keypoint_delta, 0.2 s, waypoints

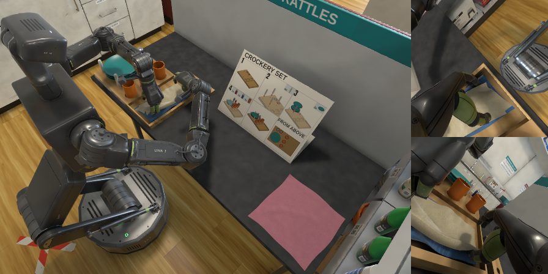R -118 899 917, -16 90 40, -54 -42 73, 62, tips 15 8 124, 24 86 126, 6 86 125, -10 40 66, -21 39 60. L -263 898 803, -30 90 31, -55 -43 72, 62, tips 15 -8 124, 24 -85 125, 7 -85 126, -10 -40 66, -21 -39 59. Base. Camera 1753, 0 82 57, 100 0 0

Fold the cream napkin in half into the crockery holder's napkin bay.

R500491500497498504502502497t500500500i500500500m500500500r500500500l501500499 L501491500500500501500500501t500500500i500500500m500500500r500500500l500500500 B500500500
